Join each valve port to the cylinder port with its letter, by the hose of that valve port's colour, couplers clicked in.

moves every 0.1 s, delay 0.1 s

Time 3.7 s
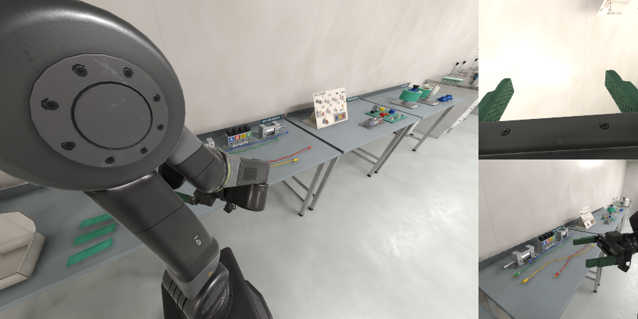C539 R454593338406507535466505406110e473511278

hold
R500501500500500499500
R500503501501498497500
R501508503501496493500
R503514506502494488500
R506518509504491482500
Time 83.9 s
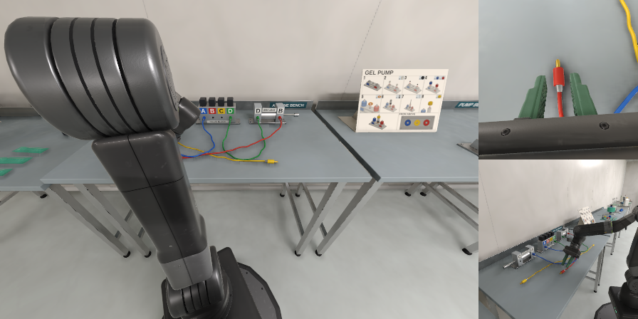C539 R413595380427568511515500599027e470512292

hold
hold
hold
R495504500500501500500
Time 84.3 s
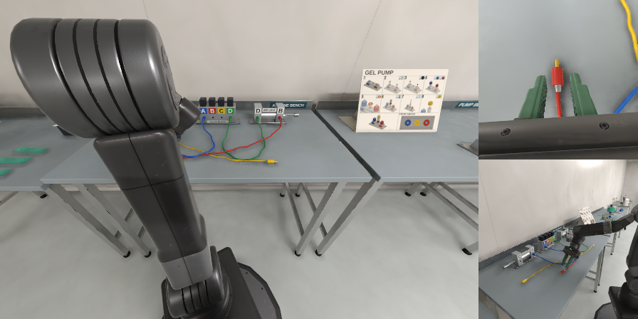C539 R413595381427568510514500599027e469512293

R489509500
R488512499
R491513499500501500500
R495512500
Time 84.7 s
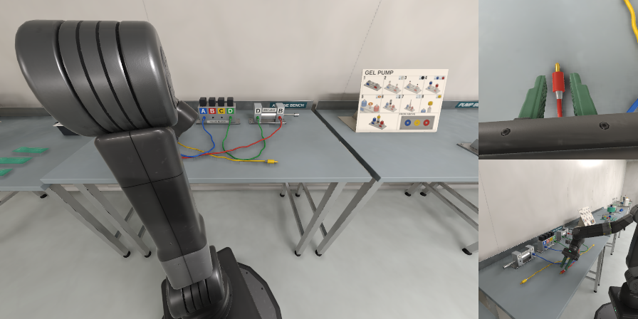C539 R410599381427568511515500599027e468512294

R497510500
R499506500
hold
R500500499
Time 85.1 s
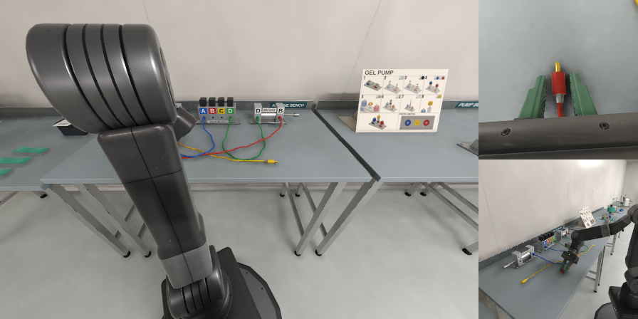C539 R408603381427568511515500599027e467513297

R500500499500500500473
hold
hold
hold
hold
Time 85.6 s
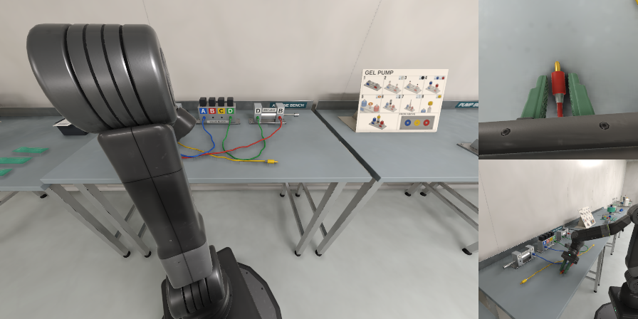C539 R408603381427568511516500599015e467513297

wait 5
R500499499
hold
hold
hold
R502491501500503501500
R504483503500507501500
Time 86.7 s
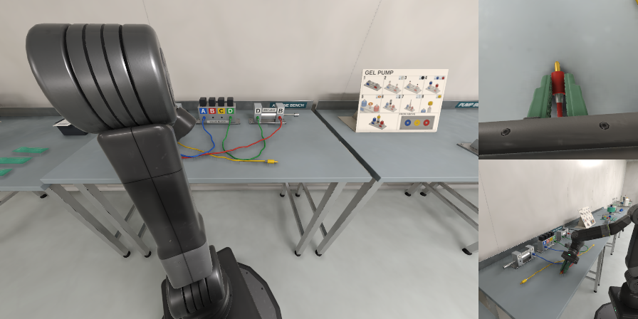C539 R408603381427568512516500599014e467513296

R507477504500512500500
R510476505500517499500
R514480505500519500500
R516485505500519500500
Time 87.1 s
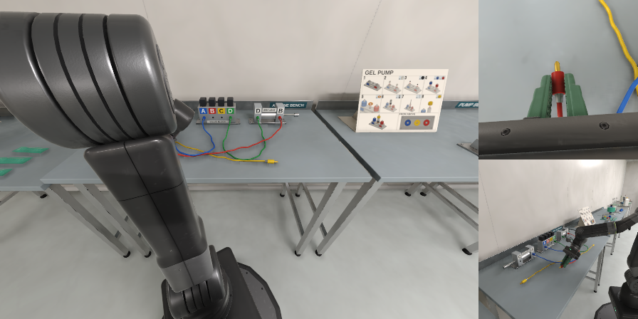C539 R412593383431568526535500593014e470511288

R517488507500519500500
R518489508500520500500
R520490511500520500500
R521492514501519499500
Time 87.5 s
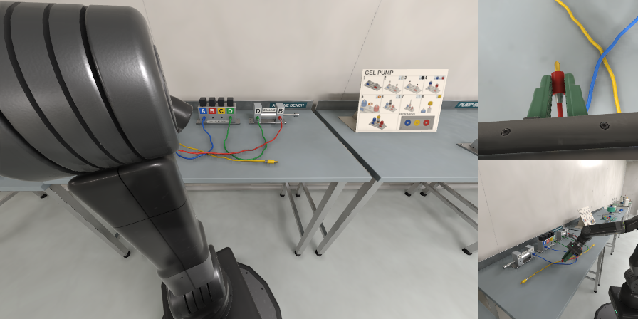C539 R420588386441568544561501579014e474511278

R523494518500519499500
R525495522500520500500
R526497525500520500500
R527498527500520500500
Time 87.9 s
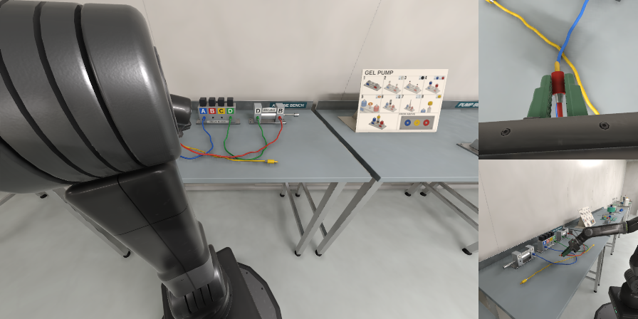C539 R430586395456568559581501559014e475511276

R529499531501520500500
R531501534501520500500
R534504537500520499500
R536507539500519499500
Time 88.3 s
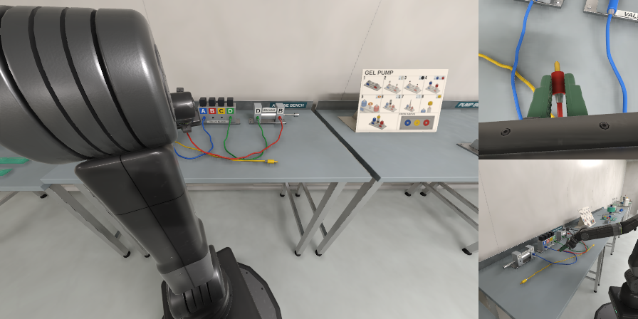C539 R442586409475568569594501533015e472511282

R536511542500518500500
R535514542500516500500
R531515539500513500500
R526513532500510500500
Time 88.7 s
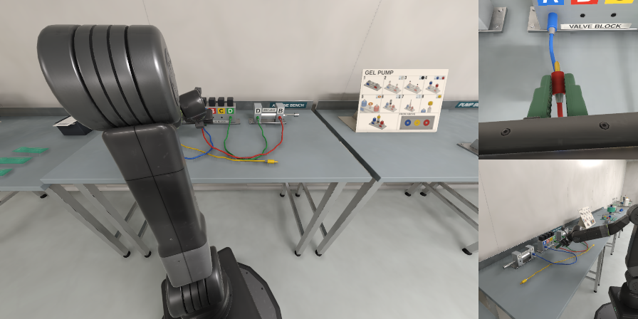C539 R457591426493568573600501509015e468513298

R518510522500506499500
R511506513501503499500
R505503505
hold
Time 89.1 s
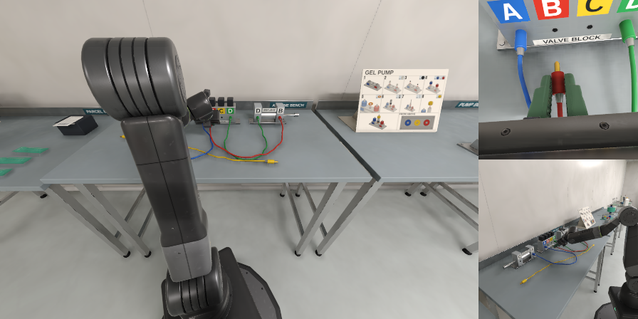C539 R464595435499568573600500501015e467516309

hold
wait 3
R499498499
hold
hold
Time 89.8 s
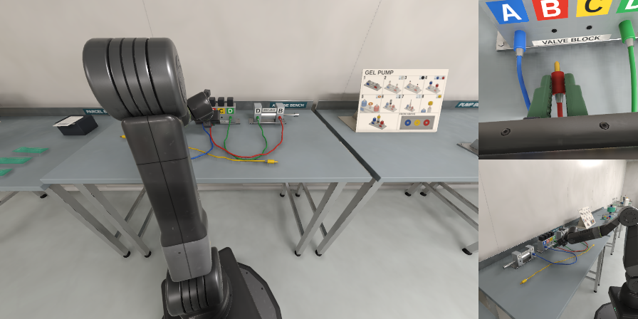C539 R464595435499568573600500501015e467516309

hold
R500499506
R500499513499501500500
R500500519
R500500520
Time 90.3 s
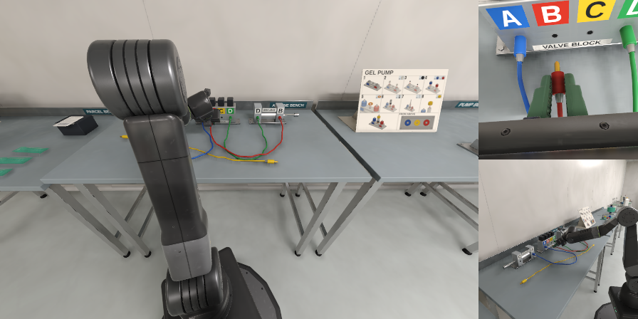C539 R464595438499568573600500500015e466517312

R500499516
R500499511
R500499508
R500499508
